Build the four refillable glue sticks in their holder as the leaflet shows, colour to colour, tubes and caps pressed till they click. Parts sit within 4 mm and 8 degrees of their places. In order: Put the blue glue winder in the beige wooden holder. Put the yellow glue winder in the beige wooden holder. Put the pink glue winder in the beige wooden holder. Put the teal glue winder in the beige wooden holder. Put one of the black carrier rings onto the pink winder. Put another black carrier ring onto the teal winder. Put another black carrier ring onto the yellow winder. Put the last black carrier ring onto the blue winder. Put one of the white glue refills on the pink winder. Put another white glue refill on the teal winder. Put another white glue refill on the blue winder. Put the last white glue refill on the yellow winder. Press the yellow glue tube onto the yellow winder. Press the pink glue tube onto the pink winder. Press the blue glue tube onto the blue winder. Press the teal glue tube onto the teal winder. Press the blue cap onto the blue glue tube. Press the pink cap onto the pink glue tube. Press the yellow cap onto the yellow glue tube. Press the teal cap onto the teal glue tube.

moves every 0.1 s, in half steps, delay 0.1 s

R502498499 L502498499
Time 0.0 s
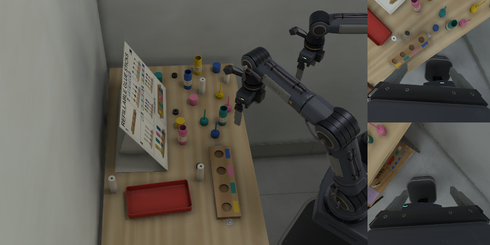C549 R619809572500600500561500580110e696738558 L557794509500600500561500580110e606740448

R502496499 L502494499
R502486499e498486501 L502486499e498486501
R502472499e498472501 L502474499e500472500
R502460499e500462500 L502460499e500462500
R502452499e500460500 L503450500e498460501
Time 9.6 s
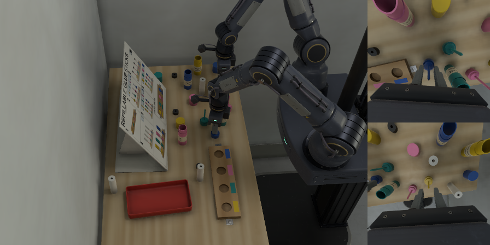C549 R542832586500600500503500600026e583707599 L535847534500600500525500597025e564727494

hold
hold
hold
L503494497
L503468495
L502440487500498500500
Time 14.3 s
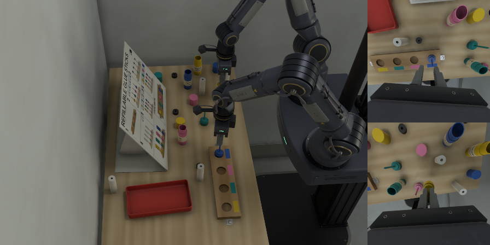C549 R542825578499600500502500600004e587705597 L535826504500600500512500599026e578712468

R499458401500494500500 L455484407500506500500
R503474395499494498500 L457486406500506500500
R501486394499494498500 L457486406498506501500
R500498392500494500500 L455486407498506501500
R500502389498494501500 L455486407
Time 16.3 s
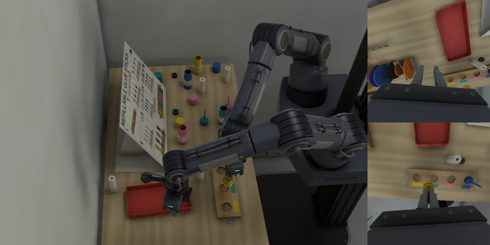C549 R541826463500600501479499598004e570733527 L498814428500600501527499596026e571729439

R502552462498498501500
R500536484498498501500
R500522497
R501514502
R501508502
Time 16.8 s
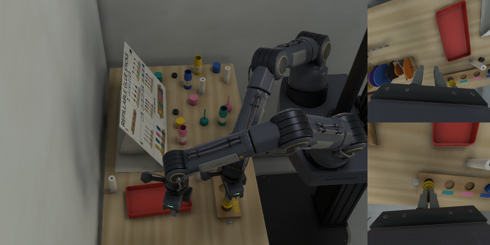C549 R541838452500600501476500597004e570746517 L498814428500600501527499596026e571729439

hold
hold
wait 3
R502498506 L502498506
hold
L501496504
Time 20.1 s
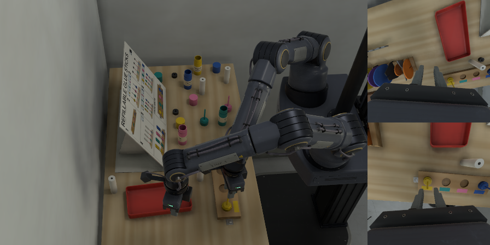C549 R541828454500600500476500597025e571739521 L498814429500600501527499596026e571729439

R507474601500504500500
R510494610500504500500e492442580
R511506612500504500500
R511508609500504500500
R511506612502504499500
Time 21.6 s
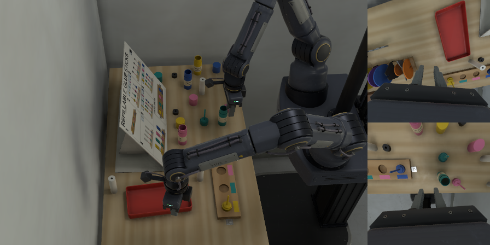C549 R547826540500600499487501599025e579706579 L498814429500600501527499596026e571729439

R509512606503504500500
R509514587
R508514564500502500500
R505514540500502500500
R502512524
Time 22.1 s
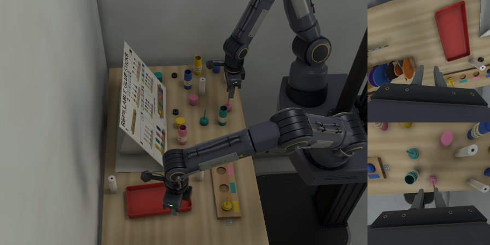C549 R549830565500600499491501600025e583705592 L498814429500600501527499596026e571729439

hold
hold
hold
hold
hold
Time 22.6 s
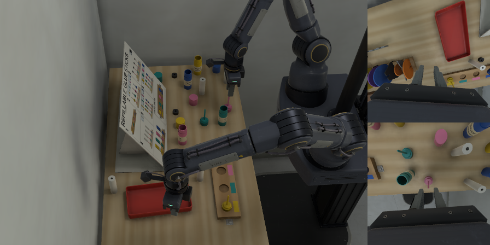C549 R549831568500600500491500600025e583706592 L498814429500600501527500596026e571729439

R502500499
hold
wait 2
R502522499
R502546499
R502556499
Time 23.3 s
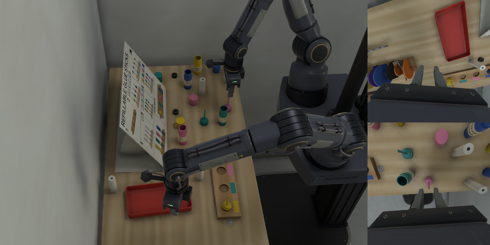C549 R549833568500600500491500600025e580707591 L498814429500600501527500596026e571729439

R503556500
R503546503
R501530502
R500512500
R503502500
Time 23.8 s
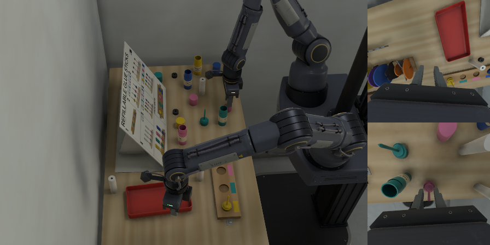C549 R549847568500600500491500600025e568714584 L497814429500600501527500596026e571729439

hold
R503500500500500500474
hold
hold
R501498502
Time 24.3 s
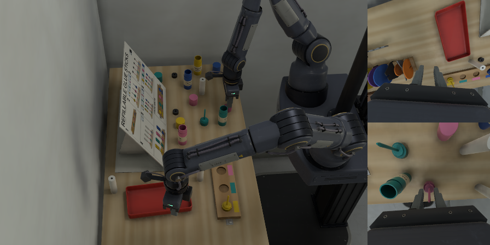C549 R549847567500600500491500600025e568714584 L498814429500600501527500596026e571729439

hold
hold
R501494502
R502468499
R500438494
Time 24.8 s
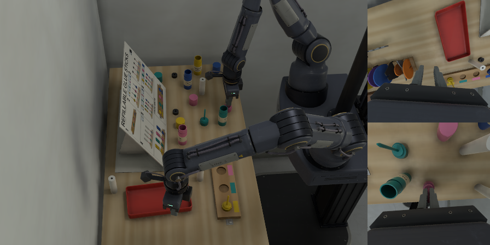C549 R549847568500600500491500600004e568714584 L497814429500600501527500596026e571729439

R500416484
R498404473500498500500
R495404454
R492414438500496500500
R489432420500494500500
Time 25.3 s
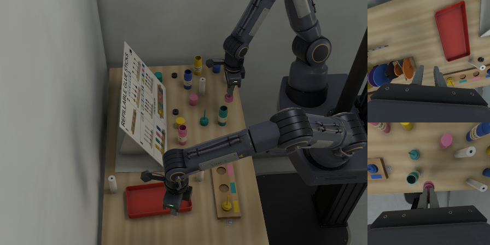C549 R548825561500600500491500600004e586704591 L498814429500600501527500596026e571729439

R489450407500494500500
R487470398499494498500
R487484395499494498500e457514450
R487496393500494500500
R486504394500494500500
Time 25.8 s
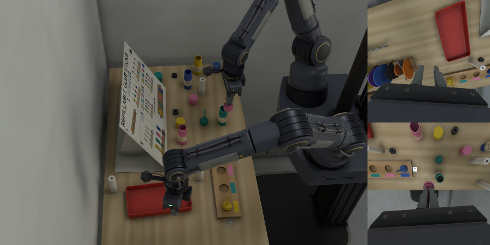C549 R545813536500600500485500599004e584704582 L497814429500600501527500596026e571729439

R486512394498494501500
R486520394498494501500
R487530398498494501500
R488542403498494501500
R490558417498496501500
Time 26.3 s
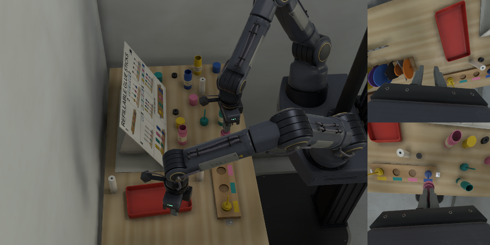C549 R541817507500600501479499598004e573712561 L498814429500600501527500596026e571729439

R491572431498496501500
R495570457
R497560479
R499540493
R500526500
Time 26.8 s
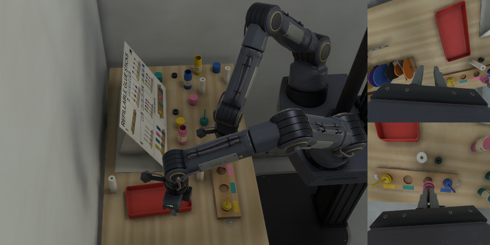C549 R539835490500600500477500597004e565724543 L497814429500600501527499596026e571729439

R500514503
R501508502
R501502502
hold
hold
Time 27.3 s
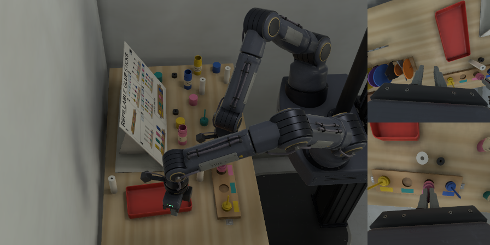C549 R538839490500600500477500597004e564727541 L498814429500600501527499596026e571729439

hold
hold
R503498503
hold
R501498504
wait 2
R503510500
R503520500
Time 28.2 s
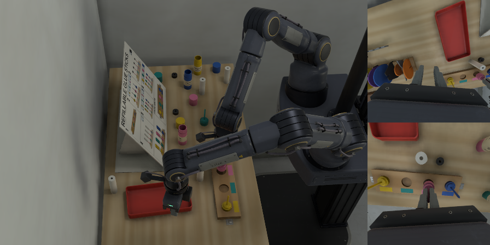C549 R538839490500600500477500597004e564727542 L498814429500600501527499596026e571729439

R503522500
R501518502
R501516502
R503512503500500500521
R501506502
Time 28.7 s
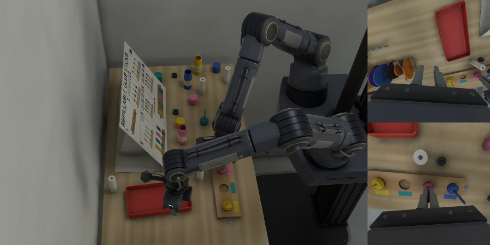C549 R538845490500600500477500597004e563730539 L498814429500600501527499596026e571729439

hold
hold
hold
hold
hold
hold
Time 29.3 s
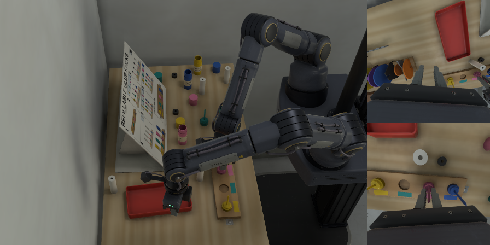C549 R538845490500600500477500597020e562730539 L498814429500600501527499596026e571729439

hold
hold
R503494503
R501470504
R498442507 L504498507
R493418516498498501500 L509502532
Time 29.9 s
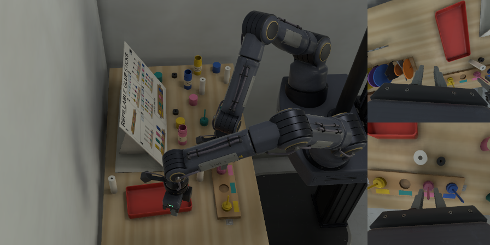C549 R538841490500600500477500597025e563729540 L498814429500600501527499596026e571729439

R485408529497496503500 L516504562
R472412547498494504500 L521506590
R461426562498492504516e506466571 L524508603
R454450573497490505500e500478574 L524510606
R448466581497488508500e500484571 L525510607
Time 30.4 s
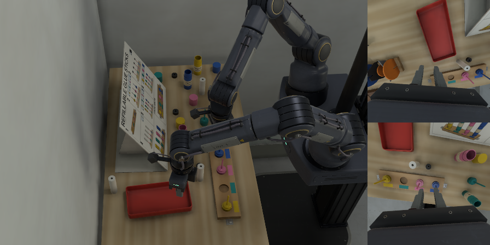C549 R531819502497600498471501596025e567717556 L502816449500600500527500596026e573723445

R445478586495488510500 L528510610
R445482589495488510500 L528510610
R446484588497488508500 L525510607
R445484586497490508500 L525510607
R445486586497490508500 L525510607
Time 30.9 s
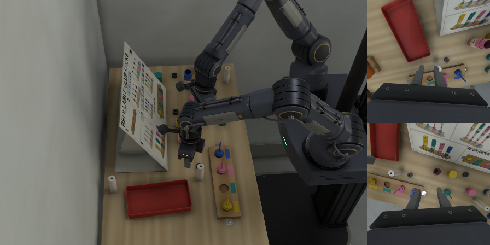C549 R515814525489599492460503592041e568713575 L509820479500600500527500596026e572719456

R446486585497488508500 L525510607500502500500
R445484586497488508500 L527512609
R445484586494490508500 L527512606e483508551
R445484586495488510500 L525510607
R445484586497488508500 L525510607
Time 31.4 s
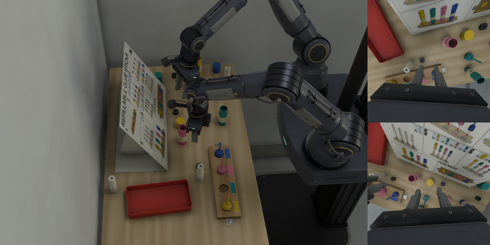C549 R499810549483598486451504587041e569715591 L515823508500600500528500596026e569719470

R446484585497488508500 L527512606
R445486586495490510500 L527514606
R445486584495490510500 L526514604
R447486582497488508500 L523516598
R445488584497488508500 L522518584
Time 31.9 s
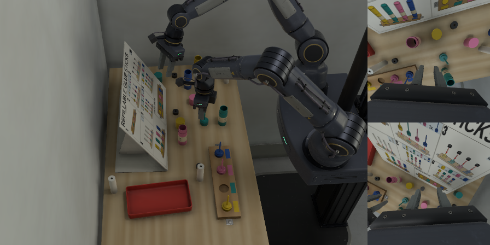C549 R484807572477595480441503581041e567720603 L522827538500600500528500596026e566723489

R446494585497488508500 L518518561
R446504585497488508500 L511514538
R447514582495490510500 L507510520
R448532578497490508500 L504506507
R455546567497490508500
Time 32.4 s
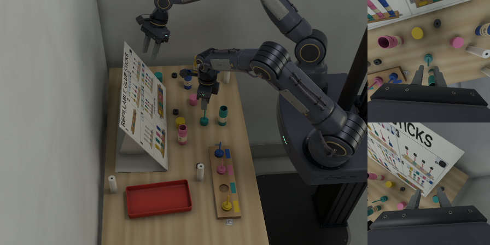C549 R468808596473592473432501574041e561732613 L525832550500600500528500596026e565728500

R464566554498492507500
R475578542498496504500
R485572523498498504500
R495556510
R500536503
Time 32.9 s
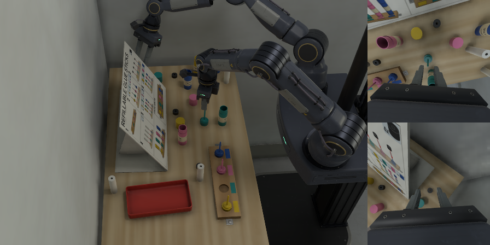C549 R460827608471591469428500569041e553751619 L525832550500600500528500596026e565728500

R502520499
R502508499
hold
hold
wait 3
R502496493 L502500496
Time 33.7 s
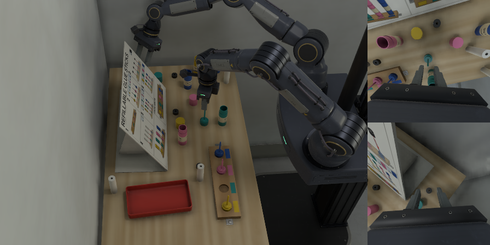C549 R460831608470591470428500570041e552754619 L525832550500600500528500596026e565728500

L502500493
R503496495
hold
L502498499
hold
L502514499
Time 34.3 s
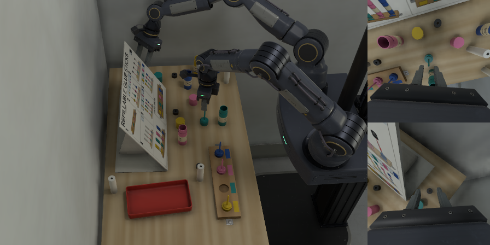C549 R460831608470591470428500570041e552754619 L525832550500600500528500596026e565728500

L503536497
R502498499 L502552496
L500558497
L502550499
L503534497
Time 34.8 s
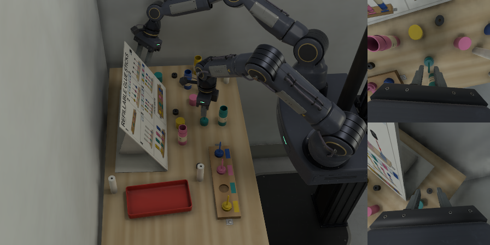C549 R460831608470591470428500570041e552754619 L524842550500600500528500596026e562733502

L503518497
hold
hold
L503498500500500500474
hold
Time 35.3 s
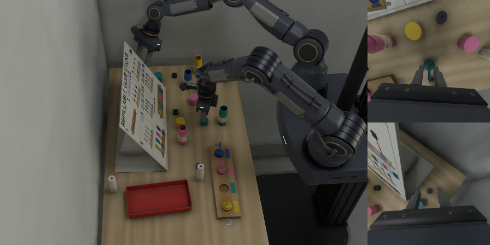C549 R460831608470591470428500570041e552754619 L525847549500600500528500596026e561736504

L502498499
hold
hold
hold
hold
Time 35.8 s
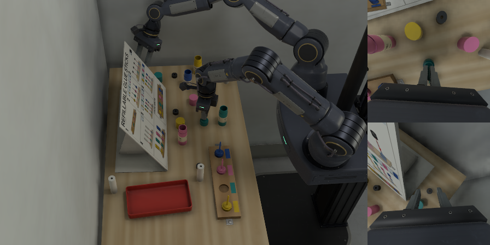C549 R460831608470591470428500570041e552754619 L525847550500600500528500596005e561736504

L502478496
L503450492
L507424478500498500500
L510414460500496500500
L513418439500496500500
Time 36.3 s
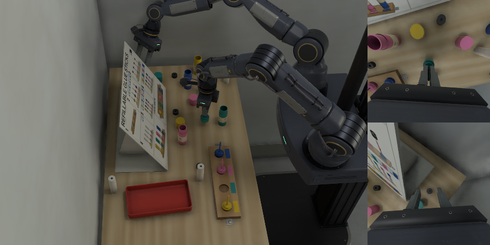C549 R460831608470591470428500570041e552754619 L525838548500600500528500596005e564730500

L515430422500496500500
L519444411499494498500e529456426
L521456404499494498500
L519468399500494500500
L521476398500494500500
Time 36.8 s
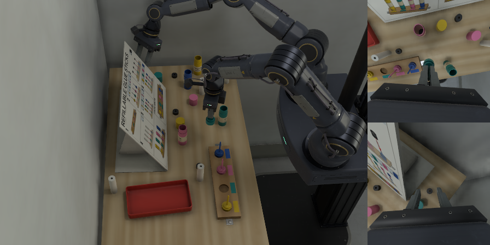C549 R460831608471591470428500570041e552754619 L529820527500600500523500597005e573715481

L521484398499494498500
L521488395499492498500
L520496397500492500500
L521502395500494500500
L522516397499494498500
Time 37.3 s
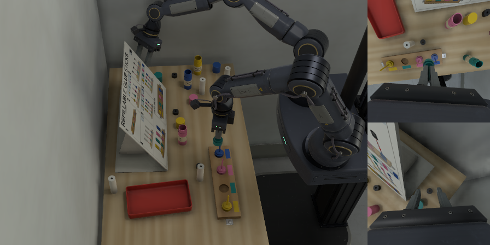C549 R460831608470591470428500570041e552754619 L534817499500600500517500599005e584708464

L519530402500494500500
L517548415500494500500
L514566430
L509568455498498501500
L508560475
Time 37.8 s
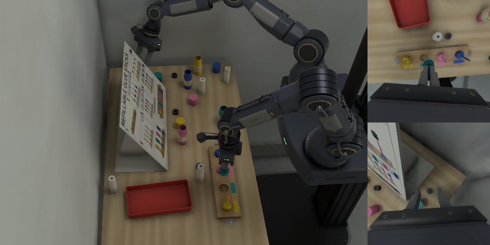C549 R460831608470591470428500570041e552754619 L539827475500600501512499599005e586709454

L505542490
L503526495
L503514497
L502508499
L502504499
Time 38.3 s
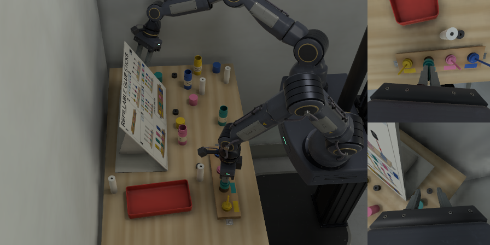C549 R460831608470591470428500570041e552754619 L540838471500600500511500599005e579714454

hold
hold
R504532499 L501510502
R504568499 L501520502
R503590500 L501524502
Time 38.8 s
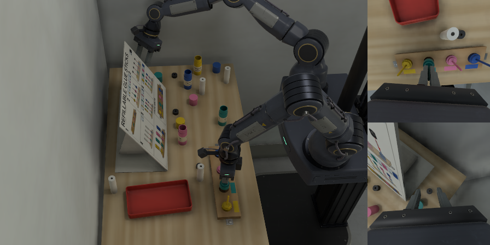C549 R460833608470591470428500570041e552755619 L540840471500600500511500599005e578715455

R500590500 L502518499
R502572499 L502516499
R503546497 L502512499
R503518500 L503506500
hold
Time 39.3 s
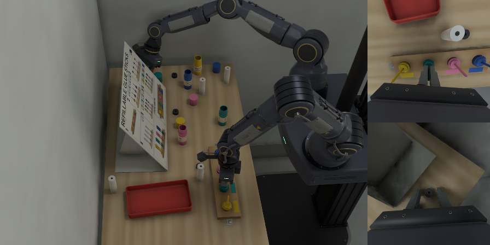C549 R460854608471591469428500570041e549768619 L539845471500600500511500599005e574717456

hold
R503498497500498500460 L502500499500500500521
R503498497500498500460
R502498499500500500460
hold
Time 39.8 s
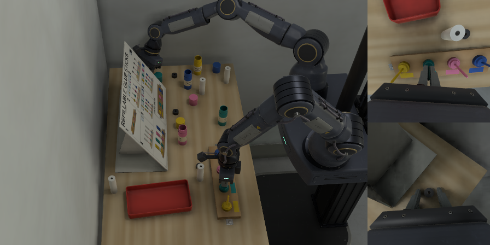C549 R460855608471591469428500569040e549769619 L539845472500600500511500599012e573718456

R502496499500500500474
hold
R503492497 L502494499
R504468499 L500468497
R503438500 L496438493500502500500
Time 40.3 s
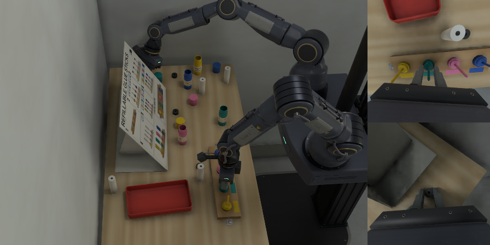C549 R460854608471591469428500569022e549768619 L539845471500600500511500599026e574717456

R502410499 L486418480499508498500
R503394497 L471410466500514497500
R505390493e517446499 L456420451499520496500
R508390491 L443434439498526494516
R516396479500502500500 L435452429498530494500
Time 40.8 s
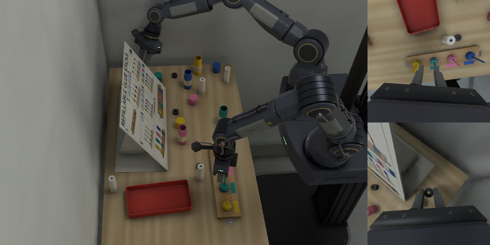C549 R461831607470590469428500569022e553754619 L533825465501600499521501598026e586711450

R526402462500504500500 L430468423498532494500
R537426442500506500500 L428478422496534493500
R548448427499506498500 L427480420495534494500
R556476418499506498500 L430482423496534495500
R558496414500508500500 L431484425498532494500
